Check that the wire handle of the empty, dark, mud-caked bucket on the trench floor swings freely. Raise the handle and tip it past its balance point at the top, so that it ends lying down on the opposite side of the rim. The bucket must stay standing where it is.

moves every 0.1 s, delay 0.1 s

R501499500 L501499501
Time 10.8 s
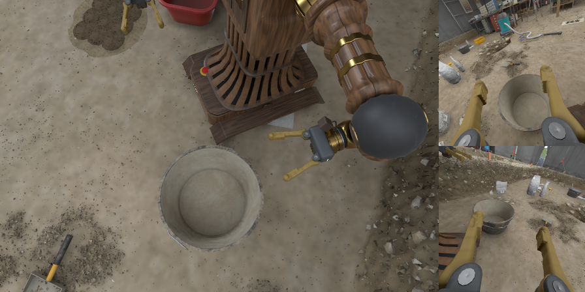C573 R442675402517524404401505484100e438600501 L539669297406523474474505597100e565590289

R501499500
L499500500499501500500
L497501499498501500500
L494501497496502500500e490498500
L491502496494503500500e485499499
L487503496492505499500e483500500
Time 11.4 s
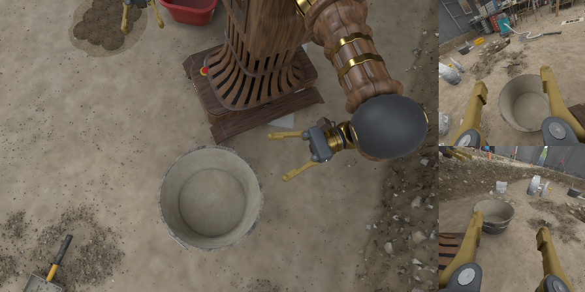C573 R442675402517524404401505484100e438600501 L538669297406523474475506597100e565590289

L483505495490506499500e479500499
L479506495488507499500e477501499
L475507496487508500500e475504499
L470509497486509500500e472508500
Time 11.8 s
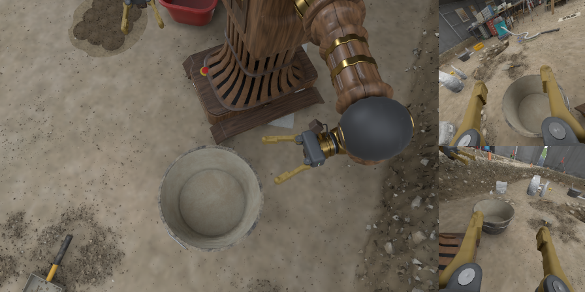C573 R442675402517524404401505484100e438600501 L533670295405521478481516597100e560592289

L465510499485510500500e469510501
L461512500484510501500e467512501
L457514504483510502500e466514501
L453517508483510503500e464519502
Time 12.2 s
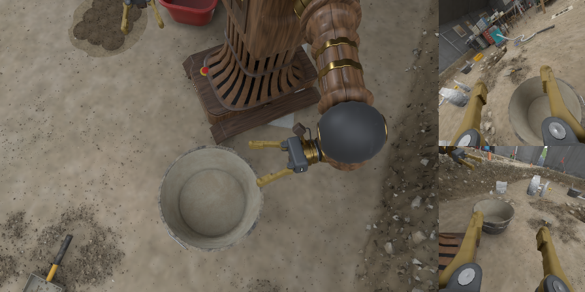C573 R442675402517524404401505484100e438600501 L522674294403518484491531595100e553595288

L449519513482510504500e463523503
L446521518483509505500e461528505
L444523523484508506500e460532507
L443525529485507506500e461536509
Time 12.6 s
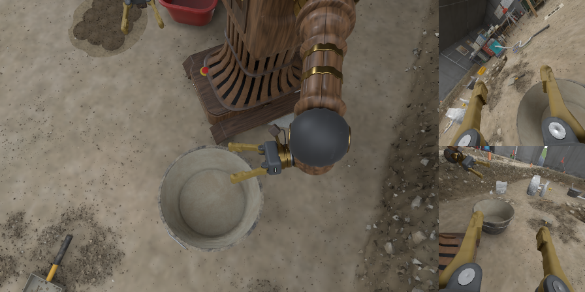C573 R442675402517524404401505484100e438600501 L507679297401512492499549587100e543602289

Re497503492 L442526535486505507500e463539511
L442526540487503508500e464543514
L443526545488501508500e468546516
L445526549490499508500e471551519
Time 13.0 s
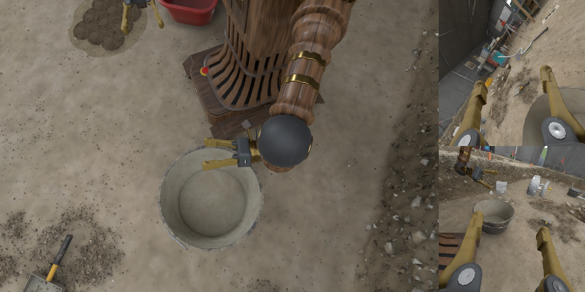C573 R442675402517524404401505484100e438600501 L488687306400503497500562579100e532613291

L448525551492496508500e475552521
L452525552494493507500e479555524
L456524552495489505500e483557527
L460523550497486503500e488557529
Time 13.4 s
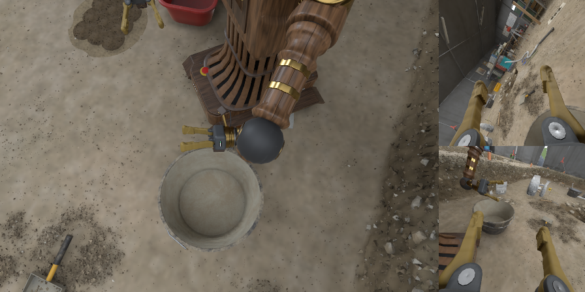C573 R442675402517524404401505484100e438600501 L471696321400493494491569572100e524629297

L465523546498483501500e493557531
L470523541500481499500e498556532
L475524535501479496500e503555534
L481525529502478493500e507552535
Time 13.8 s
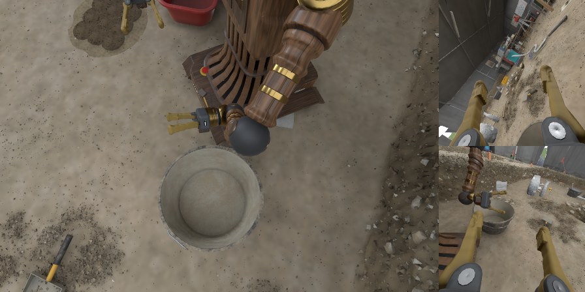C573 R442675402517524404401505484100e438600501 L459703336403490478477571567100e522647306

L487527523503477490500e511550536
L493529517504476487500e515547536
L500532511505476484500e518544536
L506535505505476482500e520540535
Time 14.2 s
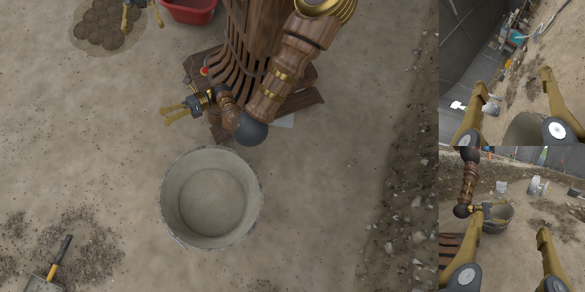C573 R442675402517524404401505484100e438600501 L453711344411499455467572562100e525663317

L512537501506477481500e521536535
L517539499506478479500e522533534
L523540497507479479500e523529533
L528541495508480478500e523526532
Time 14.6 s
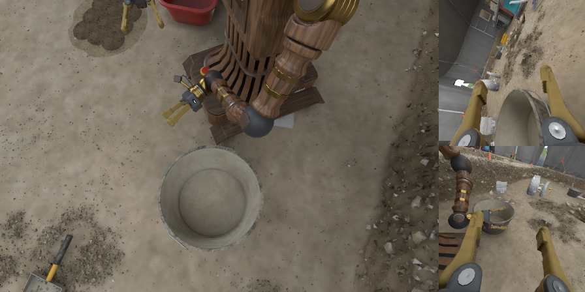C573 R442675402517524404401505484100e438600501 L455723345427518434466575557100e531675327

L531540495508481479500e523523530
L533539495508483479500e521519528
L534537496508485480500e520517526
L535534496507486481500e518514523
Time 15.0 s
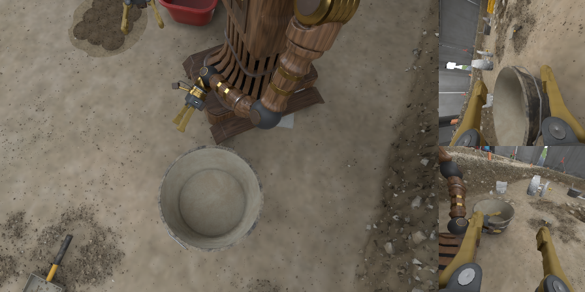C573 R442675402517524404401505484100e438601501 L464735344449538423472577557100e539682336

L534531498507488483500e516511521
L531526498506490486500e513509518
L527522499506492488500e511507516
L522517499505493491500e508505513
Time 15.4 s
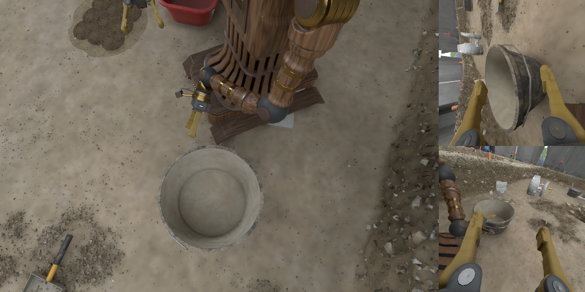C573 R442675402517524404401505484100e438600501 L474746343468552421479577560100e545686342

L518513500503495493500e505504510
L512508500502497495500e501502507
hold
L503501500
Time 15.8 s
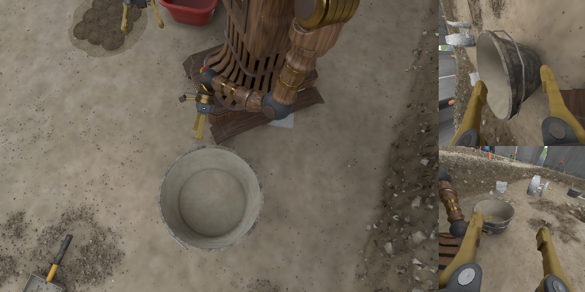C573 R442675402517524404401505484100e438601501 L480751343478558422482576562100e549688345

hold
hold
hold
hold
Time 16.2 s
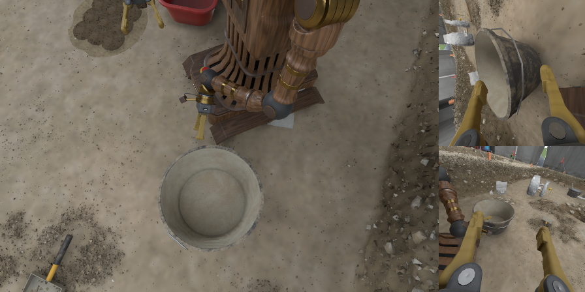C573 R442675402517524404401505484100e438600501 L481751343479559422482576562100e549688346

hold
L501498500
hold
hold
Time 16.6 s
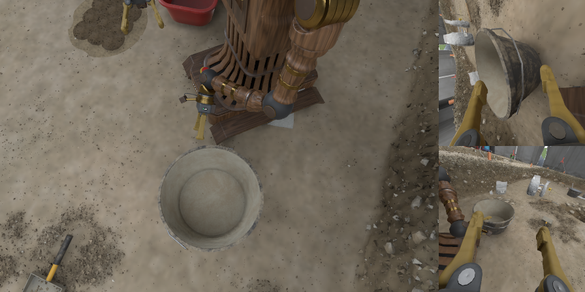C573 R442675402517524404401505484100e438601501 L481751343479559422482576562100e549688346

hold
L497507489500500500488e499501505
L494516477500500500480e497501505
L492523468
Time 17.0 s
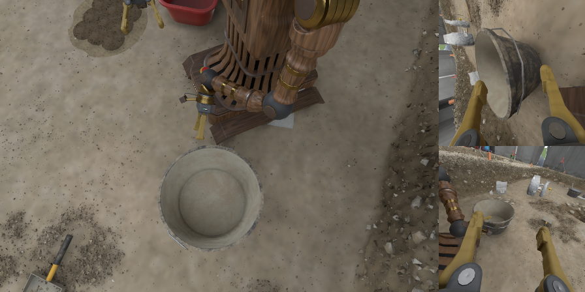C573 R442675402517524404401505484100e438601501 L481751342479559422482576562097e549688346

L492525465
L492523466
L493521469
L494517474
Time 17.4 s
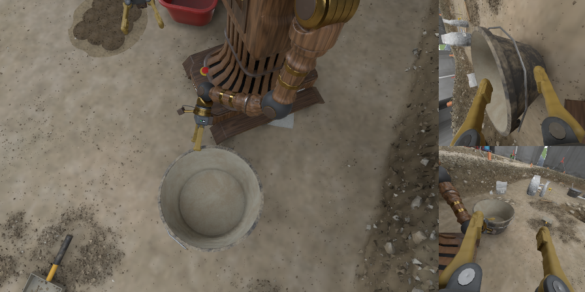C573 R442675402517524404401505484100e438600501 L478759332479558422482577562080e548688345

L495511480
L497498487
L498485493
L499475498501499502500
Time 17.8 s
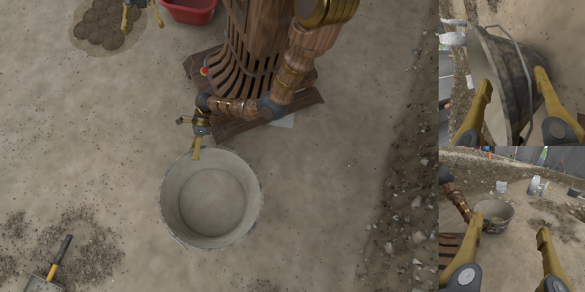C573 R442675402517524404401505484100e438600501 L476763325479559422482577562080e545687344

L501471501501497505500
L504470501502494507500
L506469501502493510500
L508469500503492511500e514499493
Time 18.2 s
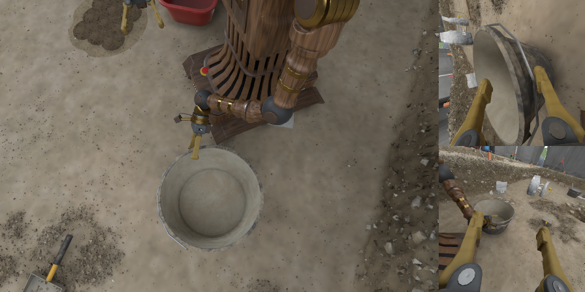C573 R442675402517524404401505484100e438601501 L476755325479559422478575563080e549686340

L509469499503493513500e517499493
L511470497504493515500
L514470495504493516500
L518469493505493518500
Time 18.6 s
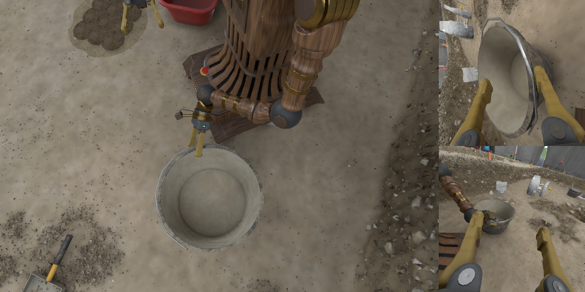C573 R442675402517524404401505484100e438600501 L479746324477559423464568563080e555685337

L522469491506493520493
L525471490508493522500
L526474489509493522470
L523479492510493522500
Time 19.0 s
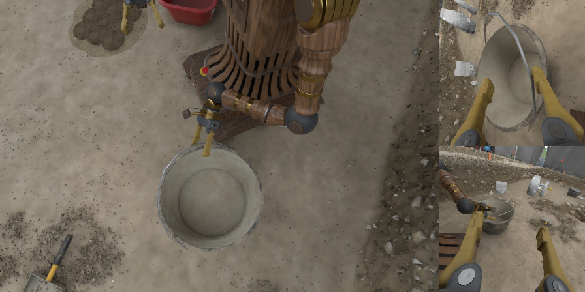C573 R442675402517524404401505484100e438601501 L485737322471559425446554564073e566683331

L520484494511493522462
L519488494512493521500
L519490494512493520500e522482481
L515493495509495514500
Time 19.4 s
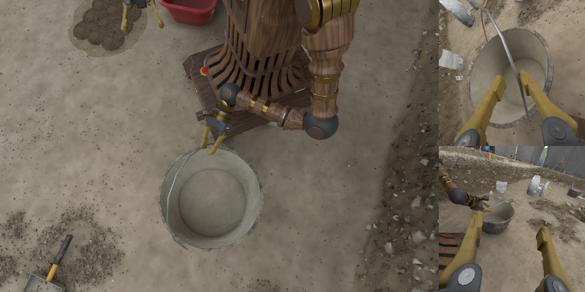C573 R442675402517524404401505484100e438601501 L491731320462560430431532565025e578678325

hold
hold
hold
hold
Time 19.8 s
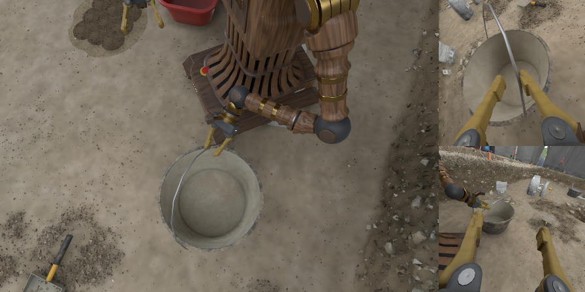C573 R442675402517524404401505484100e438601501 L495730319457561433425518564025e582673321

hold
L510498495505498506500e503490489
L519496490510496512500e510477477
L525495487514494517500e513466467
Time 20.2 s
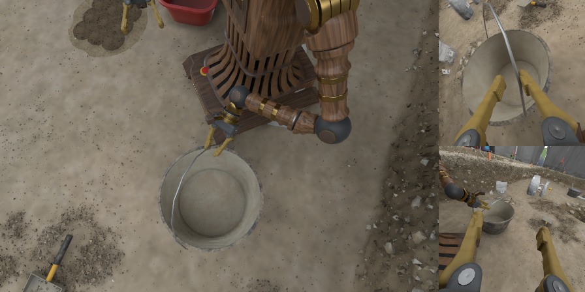C573 R442675402517524404401505484100e438601501 L495730319457561433425517564025e583673321

L527496488516493518500e511461465
L529497488517493518500e507457465
L531499487518493517500e506456467
L532500487519493516500e507457472
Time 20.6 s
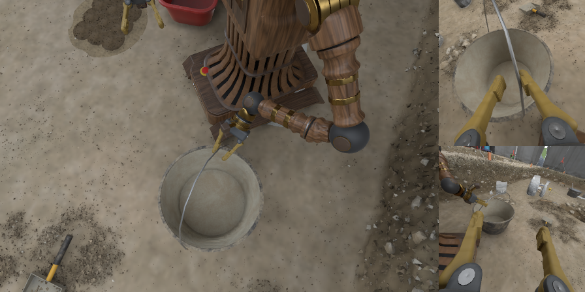C573 R442675402517524404401505484100e438600501 L503728315450562440420493559025e588661310

L531503488520492515503
L531505488520492515500e506464481
L532508487520492514517e503468485
L531511486521492514500
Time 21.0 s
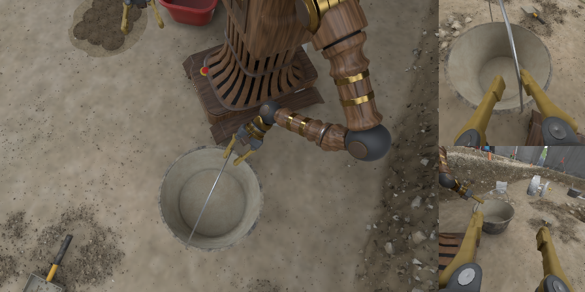C573 R442675402517524404401505484100e438601501 L513729311443564449419467549028e591647302

L528513486521491513526
L525515487522491512500
L523515488522491512526
L523516489522490511500
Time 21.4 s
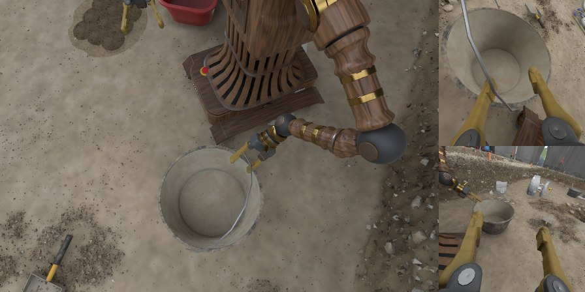C573 R442675402517524404401505484100e438600501 L521733307438566458422446532064e592638299

L524518489521490511505
L526522490521490510500
L527526489521490510500
L524529490520490508500e507514509
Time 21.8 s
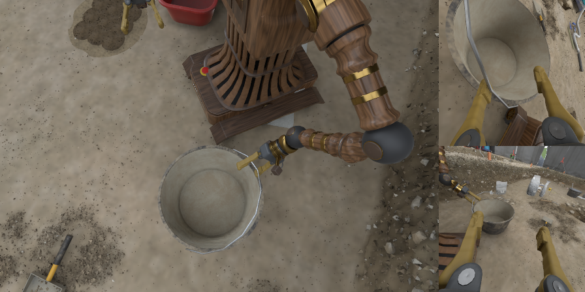C573 R442675402517524404401505484100e438601501 L528738303433567467427432510080e594636298

L520531491518491507500
L514532492516491506500
L509533492514491505500
L505534494512491504500
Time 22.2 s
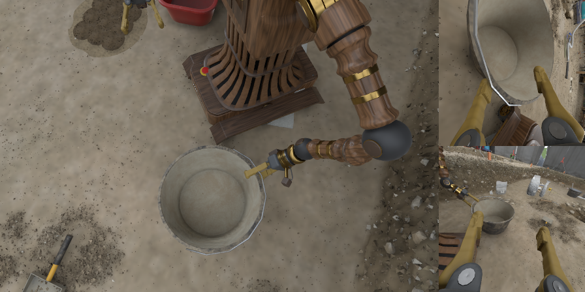C573 R442675402517524404401505484100e438601501 L534748300430567474434426489080e596641301

L503534495509491503500
L502535497506493502500
L501533498
L501524499
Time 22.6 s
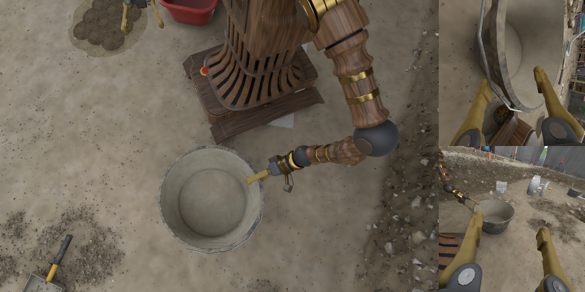C573 R442675402517524404401505484100e438600501 L536759299430567475438425475080e595650306

L501514500
L501506501500500499500
hold
L500500500
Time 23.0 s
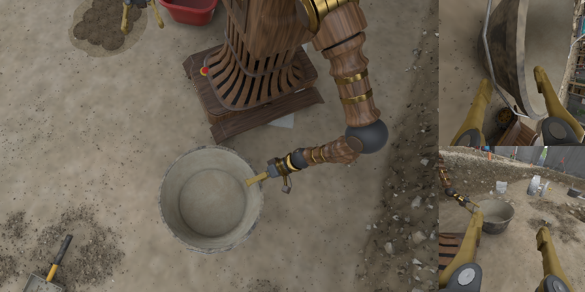C573 R442675402517524404401505484100e438600501 L536765299430567474439426473080e594655309

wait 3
L501499499
hold
L501500499
hold
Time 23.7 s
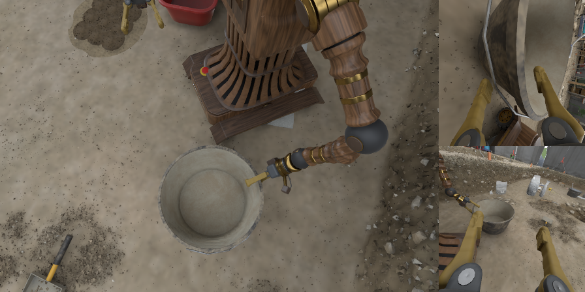C573 R442675402517524404401505484100e438601501 L536765298430567474439426473080e594655309

hold
hold
L509491503
L519481506500500500509
L529470510e514471489
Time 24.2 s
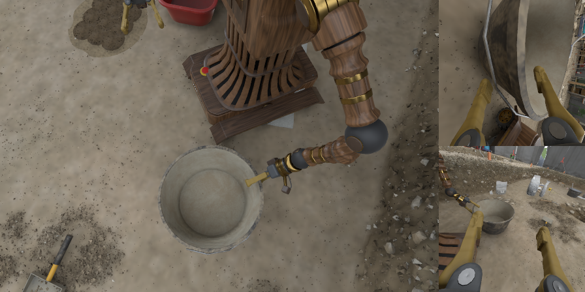C573 R442675402517524404401505484100e438601501 L536765298430567474439426473080e594655309

L534463512500500500517
L534457513
L533452512
L530449511
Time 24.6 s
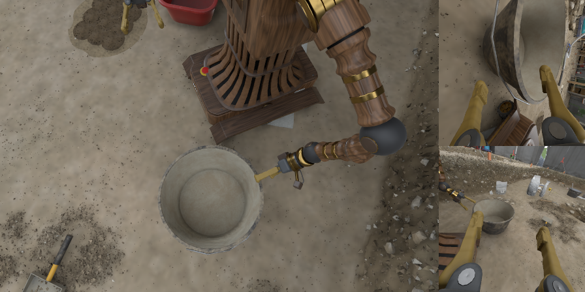C573 R442675402517524404401505484100e438600501 L545754302431567474438426473098e599645305

L527449510
L519462507
L511477504
hold
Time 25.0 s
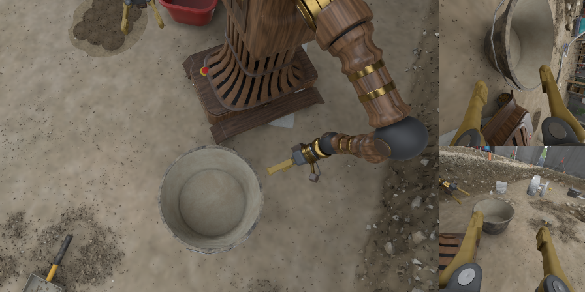C573 R442675402517524404401505484100e438600501 L554739305431567474438426473098e598631299

hold
hold
hold
hold
hold
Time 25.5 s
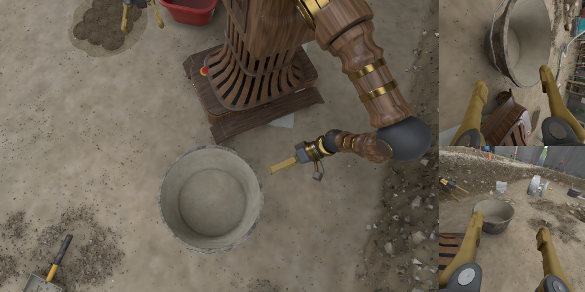C573 R442675402517524404401505484100e438600501 L555737305430567474438426473098e597629298

hold
L501500501
hold
hold
L501500500
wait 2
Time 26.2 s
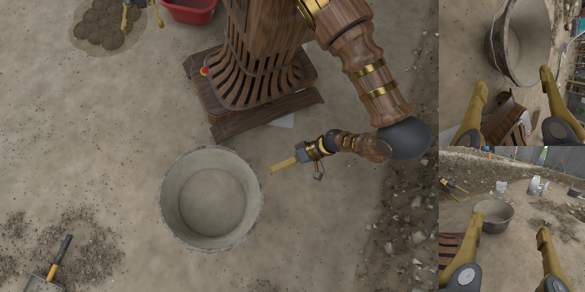C573 R442675402517524404401505484100e438600501 L555737306430567474438426473098e597629298

hold
hold
hold
hold
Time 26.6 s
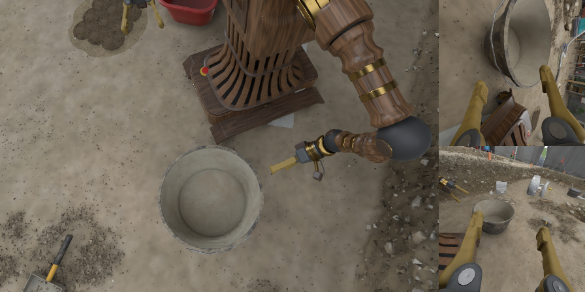C573 R442675402517524404401505484100e438600501 L555737305430567474438426473098e597629298

done
